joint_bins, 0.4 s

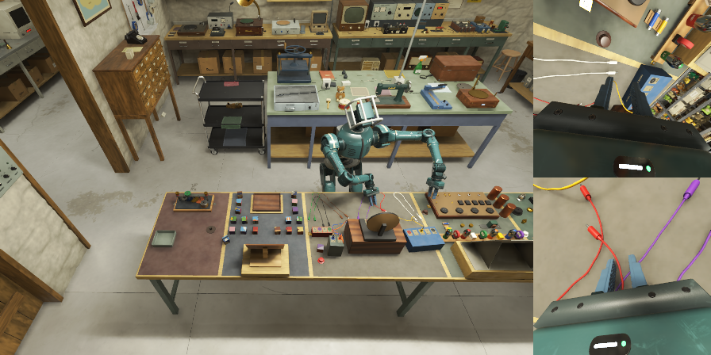R joints 81 1 -120 107 -148 81 119, 402 52 818, 64 7 -76, 10 -99 0, 24. L joints 113 64 -122 90 -79 54 109, 557 372 983, 40 -18 -90, 91 0 40, 31. Torso joints 394. Base. Camera 1551 -1059 2500, -69 16 -71, 25 97 -2

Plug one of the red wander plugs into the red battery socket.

134 130 135 131 135 129 123 71 128 128 128 128 128 128 128 73 128 128 128 128
